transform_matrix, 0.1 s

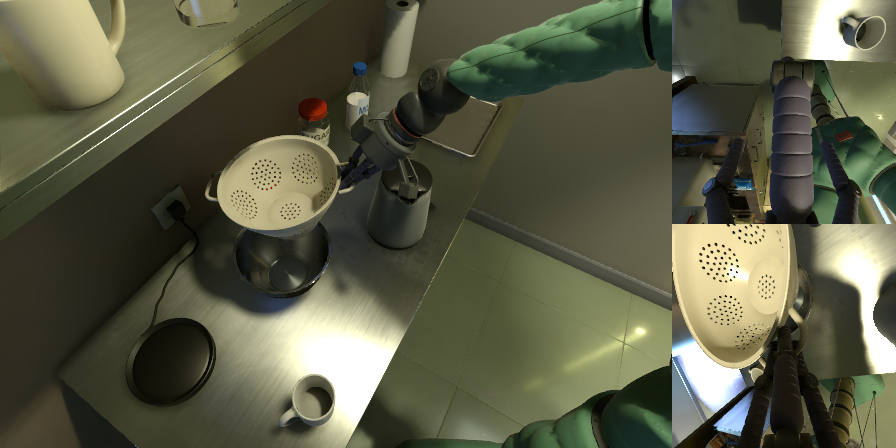R 470 -542 305, 56 2 -83, -38 -88 -28, 12. L 568 36 394, 0 0 -100, 0 -100 0, 102. Camera 476 -74 822, 2 -58 -82, -100 -4 1
right matrix: 0.738 -0.376 0.561 0.470 -0.468 -0.883 0.023 -0.542 0.487 -0.280 -0.828 0.305; gripper: 0.012
left matrix: 1.000 0.001 -0.002 0.568 0.001 -1.000 0.002 0.036 -0.002 -0.002 -1.000 0.394; gripper: 0.102

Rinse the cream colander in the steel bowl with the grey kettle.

right matrix: 0.739 -0.351 0.575 0.484 -0.454 -0.890 0.040 -0.510 0.498 -0.290 -0.817 0.294; gripper: 0.000
left matrix: 1.000 0.001 -0.001 0.568 0.001 -1.000 0.001 0.036 -0.001 -0.001 -1.000 0.395
